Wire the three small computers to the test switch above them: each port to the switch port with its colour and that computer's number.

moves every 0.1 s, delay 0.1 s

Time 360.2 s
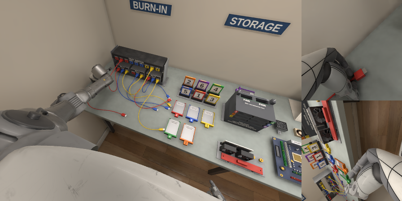C555 R566662252457469585522587544009t516533635i516568635m507547580r489544571e536606139 L395684422500600500582500442007t517466622i519433624m507453580r489456572e409610322 E522555

Lt501495500i501505500
Lt501495500i501505500
Lt501495500
Lt500499500i499500500
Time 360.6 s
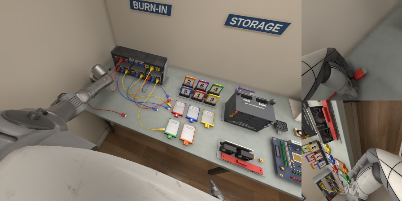C555 R566662252457469585522587544009t516533635i516568635m507547580r489544571e536606139 L395685422500600500582500442000t518460622i519438624m507453580r489456572e409610322 E522555

Lt500497498i500503498m500500499r500500499
L500499499t501494497i501506497m500500497r500500497
Lt500493497i501507497m500500496
Lt500493497r500500497
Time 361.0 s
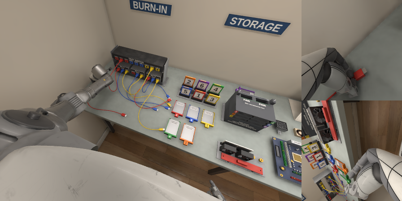C555 R566662252457469585522587544009t516533635i516568635m507547580r489544571e536606139 L395685422500600500582500442000t518458622i519439623m507453579r489456570e409610322 E522555

L501499499t500493497m500500497r500500497
Li501506497m500500497r500500497
L501500499t500493498m500500497r500500497
Lt500493498m500500497r500499497
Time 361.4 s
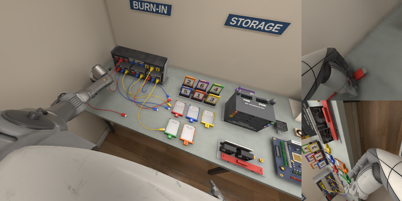C555 R566662252457469585522587544009t516533635i516568635m507547580r489544571e536606139 L395685422500600500582500442000t518458622i519440623m507453575r489456566e410610322 E522555

hold
Lt500493498m500500497r500499497
L500499499
Lt500493498m500500497r500499497
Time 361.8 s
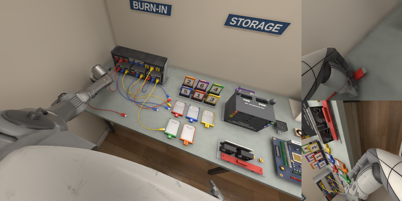C555 R566662252457469585522587544009t516533635i516568635m507547580r489544571e536606139 L395685422500600500582500442000t518458622i519440623m507453571r489455563e410610322 E522555

hold
Lt500496499i500503499m500499500r500499500
L501499499m500499502r500500502
hold
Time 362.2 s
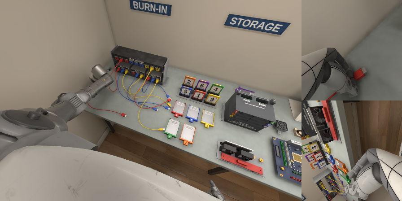C555 R566662252457469585522587544009t516533635i516568635m507547580r489544571e536606139 L394685422500600500582500442000t518458622i519440623m507453569r489454561e410610322 E522555

Lt501495498i501505498r500501502
L500497499t500494498i501506498
L500495499t500493497i501507497m500500499r500500499
L500492499
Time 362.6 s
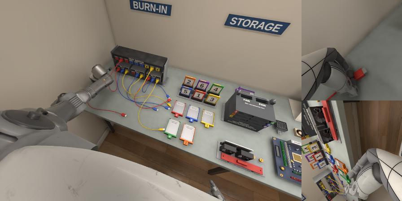C555 R566662252457469585522587544009t516533635i516568635m507547580r489544571e536606139 L395684422500600500582500442000t518458622i519440623m507452571r489455563e409610322 E522555

L500490498t501495498i501504498r500500499
L500489498
L500489498t501494498i501505498
L501488499t501493497i501506497r500499500
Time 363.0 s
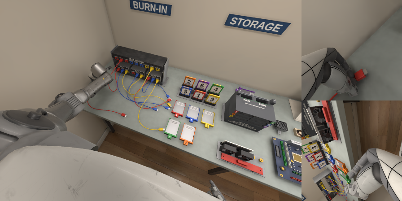C555 R566662252457469585522587544009t516533635i516568635m507547580r489544571e536606139 L395681422500600500582500442000t518457622i519440623m507452570r489455562e407609321 E522555

L501488499
Lt501492497i501507497m500499499r500499499
L500497499
hold
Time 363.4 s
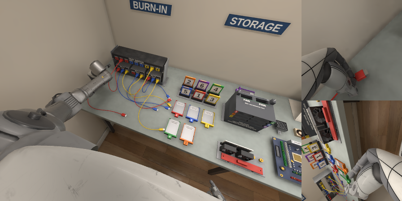C555 R566662252457469585522587544009t516533635i516568635m507547580r489544571e536606139 L395677422500600500582500443000t518457622i519441623m507452569r489454562e405609320 E522555

hold
hold
hold
L503489499501498500500
L506479498501496500500
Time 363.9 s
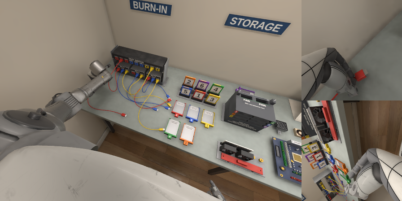C555 R566662252457469585522587544009t516533635i516568635m507547580r489544571e536606139 L395677422500600500582500443000t518457623i519441623m507451569r489453561e406609320 E522555

L509471498501495500500
L512466498501494500500
L516464498501493500500
L520465499502492500500e504495507
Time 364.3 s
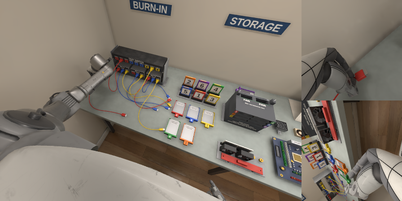C555 R566662252457469585522587544009t516533635i516568635m507547580r489544571e536606139 L399664422500600502586501450000t518457623i519441623m507451569r489453561e404608320 E522555

L525468501502492500500e509495511
L529471502501492501500
L531477505500493501500
L530483510500495500500
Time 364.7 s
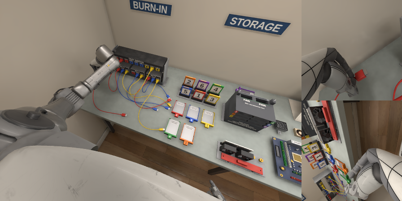C555 R566662252457469585522587544009t516533635i516568635m507547580r489544571e536606139 L410651423499600505592503461000t518457623i519441623m507451569r489453561e408607324 E522555

L525488513500497500500
L520493514500498500500
L515495512
L511497509
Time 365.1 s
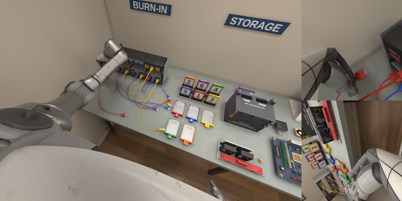C555 R566662251457469585522587544009t516533635i516568635m507547580r489544571e536606139 L420647429499600505594503465000t518457623i519441623m507451569r489453561e418604331 E522555

L506498504
L502498500
hold
hold
hold
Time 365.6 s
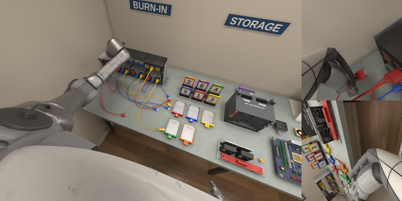C555 R566662251457469585522587544009t516533635i516568635m507547580r489544571e536606139 L422647431499600505594503465000t518457623i519441623m507451569r489453561e422602334 E522555

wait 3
Lt500493497i501506497m500500499r500500499
R500499499 L500498499t500496498i500503498
Re500502498 Li500503499m500501501r500501501e499502502
Re500505496 Lm500501503r500501503e498505502
Re500506495 Le498508503
